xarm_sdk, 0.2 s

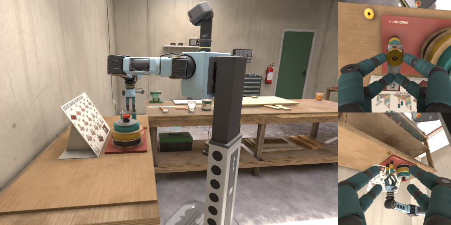R 389 -334 1166, 7 67 -74, -99 11 1, 46, tips 19 -31 131, 19 31 131, -19 30 131, -19 -31 131. L 480 153 999, 0 0 -100, -74 67 1, 24, tips 19 20 130, 19 -20 131, -19 -7 127, -19 6 126. Base. Camera -480 1018 1322, 58 -77 -26, -80 -60 2
right.set_servo_cartesian([388.7, -333.9, 1166.4, 179.6, 42.0, -96.6])
right.set_gripper_position(348)
right.move_thumb(18.8, -31.0, 130.7)
right.move_index(18.6, 30.9, 130.9)
right.move_middle(-18.6, 30.5, 130.9)
right.move_ring(-18.6, -30.6, 131.1)
left.set_servo_cartesian([480.3, 153.4, 999.4, 179.7, 0.0, -132.0])
left.set_gripper_position(179)
left.move_thumb(18.8, 20.0, 130.0)
left.move_index(18.6, -19.8, 130.6)
left.move_middle(-18.6, -7.1, 126.6)
left.move_ring(-18.6, 6.1, 126.1)
base.move(0.0, 0.0, 0.0)

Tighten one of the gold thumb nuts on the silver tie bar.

right.set_servo_cartesian([388.5, -333.9, 1166.4, 179.6, 42.0, -96.6])
right.set_gripper_position(349)
right.move_thumb(18.9, -30.8, 130.7)
right.move_index(18.6, 30.8, 131.0)
right.move_middle(-18.6, 30.2, 130.5)
right.move_ring(-18.6, -30.6, 131.2)
left.set_servo_cartesian([477.4, 155.9, 999.9, 179.6, 0.0, -120.4])
left.set_gripper_position(255)
left.move_thumb(18.8, 26.5, 130.0)
left.move_index(18.6, -26.8, 130.6)
left.move_middle(-18.6, -16.1, 127.5)
left.move_ring(-18.6, 15.6, 127.6)
